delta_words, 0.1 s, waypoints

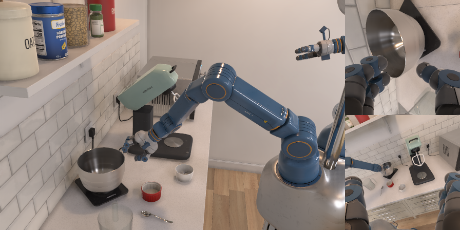R 567 303 1300, -95 27 17, 27 37 89, 115, tips 0 -72 116, 15 70 117, -15 70 117. L -134 710 1101, -70 71 5, 71 70 -5, 40, tips 0 32 116, 15 -31 117, -15 -30 117. Camera 1835, 2 43 90, 100 -5 0

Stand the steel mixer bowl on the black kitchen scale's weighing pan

R right 1 L right 13 up 18 near 1 tipaway 0 open 1t500500500i500499500m500499500
